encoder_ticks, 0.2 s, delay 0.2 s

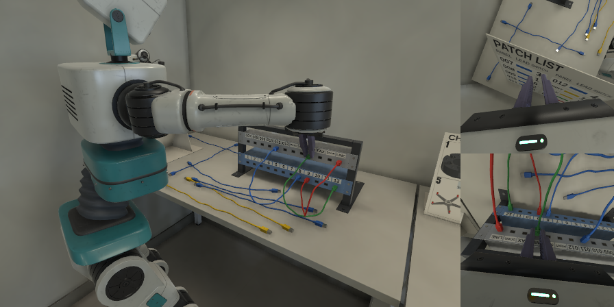R joints 94 49 -97 93 -103 60 32, 621 -243 185, 48 12 -87, -26 97 0, 13. L joints 139 90 -121 87 -77 94 135, 413 525 270, 24 -24 -94, -70 -71 0, 23. Torso joints 343. Base. Camera -151 -754 530, 58 73 -36, 78 -62 0
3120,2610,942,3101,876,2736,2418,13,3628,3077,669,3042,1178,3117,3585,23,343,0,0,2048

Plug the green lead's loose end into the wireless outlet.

3114,2594,945,3076,877,2726,2407,0,3626,3074,667,3039,1179,3115,3583,23,343,0,0,2048
